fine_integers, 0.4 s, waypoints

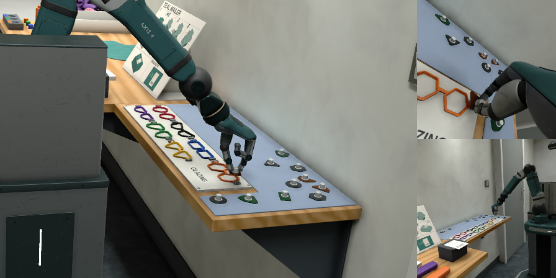R -20 -479 51, -1 -4 -100, -19 -98 4, 2, tips 15 34 125, 16 57 126, 6 45 64. Base. Camera -1419 203 653, 87 -37 -33, -36 -93 11
-1962,-47884,5140,30832,-2976,-67,222,1509,3389,12481,1582,5741,12568,634,4480,6356,0,0,0

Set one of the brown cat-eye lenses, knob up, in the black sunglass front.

-1903,-47877,5142,30829,-2970,-86,0,1601,4400,12168,1709,4829,12275,627,4419,6403,8931,0,0
